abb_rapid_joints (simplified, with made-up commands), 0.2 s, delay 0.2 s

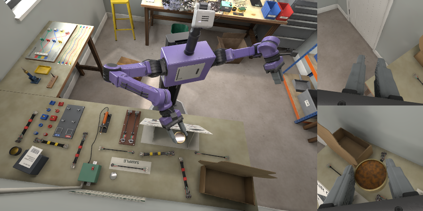R joints 152 66 54 113 79 60 12, 571 -248 385, 77 27 -58, 33 -94 0, 52. L joints 150 83 82 127 30 131 10, 421 389 439, 72 34 -61, 42 -91 0, 20. Torso joints 744. Base. Camera 726 -432 1057, -44 17 -88, 27 96 6
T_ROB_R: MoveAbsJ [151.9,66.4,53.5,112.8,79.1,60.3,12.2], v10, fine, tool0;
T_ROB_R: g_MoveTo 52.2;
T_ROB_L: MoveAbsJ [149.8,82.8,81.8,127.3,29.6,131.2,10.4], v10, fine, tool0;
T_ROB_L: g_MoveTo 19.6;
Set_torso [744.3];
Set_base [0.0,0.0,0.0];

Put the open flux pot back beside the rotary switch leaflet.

T_ROB_R: MoveAbsJ [151.9,66.6,53.5,112.7,79.2,60.2,11.9], v300, fine, tool0;
T_ROB_R: g_MoveTo 42.2;
T_ROB_L: MoveAbsJ [149.7,82.5,81.7,127.2,29.6,131.2,10.6], v400, fine, tool0;
Set_base [-55.9,-5.6,12.2];
